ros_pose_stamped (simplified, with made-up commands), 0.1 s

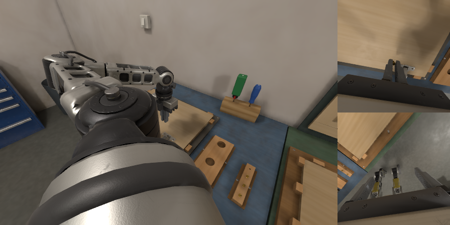R 369 -162 1049, 0 0 -100, 0 -100 0, 110. L 194 536 887, 0 0 -100, 53 -85 0, 8. Base. Head 72 39. Camera 66 81 1305, 24 74 -63, 95 -31 0
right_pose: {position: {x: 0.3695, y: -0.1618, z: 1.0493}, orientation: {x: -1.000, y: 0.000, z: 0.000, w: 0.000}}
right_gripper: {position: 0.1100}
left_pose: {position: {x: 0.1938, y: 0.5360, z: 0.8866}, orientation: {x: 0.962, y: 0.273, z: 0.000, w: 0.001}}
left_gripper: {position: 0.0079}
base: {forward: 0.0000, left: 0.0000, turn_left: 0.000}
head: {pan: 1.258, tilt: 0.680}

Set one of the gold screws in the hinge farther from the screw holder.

right_pose: {position: {x: 0.3694, y: -0.1617, z: 1.0492}, orientation: {x: -1.000, y: 0.000, z: 0.000, w: 0.000}}
left_pose: {position: {x: 0.1599, y: 0.5774, z: 0.8866}, orientation: {x: 0.962, y: 0.273, z: 0.000, w: 0.000}}
left_gripper: {position: 0.0001}
head: {pan: 1.256, tilt: 0.680}
